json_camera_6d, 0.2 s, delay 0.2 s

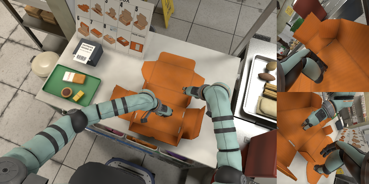R 251 11 926, 30 13 94, -88 -33 33, 36, tips 13 15 104, 18 63 105, 4 63 105. L 128 118 991, 3 38 93, -100 -7 6, 0, tips 18 -37 67, 14 -41 105, 5 -37 62. Base. Camera 978, -2 -38 -93
{"right": {"position": [0.251, 0.011, 0.926], "rotation": [-0.355, 0.935, -0.010, -0.885, -0.332, 0.328], "gripper": 0.036, "thumb": [0.013, 0.015, 0.104], "index": [0.018, 0.063, 0.105], "middle": [0.004, 0.063, 0.105]}, "left": {"position": [0.128, 0.118, 0.991], "rotation": [-0.084, 0.924, -0.372, -0.996, -0.067, 0.058], "gripper": 0.000, "thumb": [0.018, -0.037, 0.067], "index": [0.014, -0.041, 0.105], "middle": [0.005, -0.037, 0.062]}, "base": [0.000, 0.000, 0.000]}

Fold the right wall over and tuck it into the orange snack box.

{"right": {"position": [0.252, 0.014, 0.936], "rotation": [-0.351, 0.936, -0.012, -0.887, -0.328, 0.326], "gripper": 0.035, "thumb": [0.013, 0.015, 0.104], "index": [0.018, 0.063, 0.105], "middle": [0.004, 0.063, 0.105]}, "left": {"position": [0.126, 0.121, 1.001], "rotation": [-0.084, 0.924, -0.372, -0.996, -0.071, 0.048], "gripper": 0.000, "thumb": [0.018, -0.037, 0.067], "index": [0.012, -0.053, 0.107], "middle": [0.005, -0.036, 0.063]}, "base": [0.000, 0.000, 0.000]}
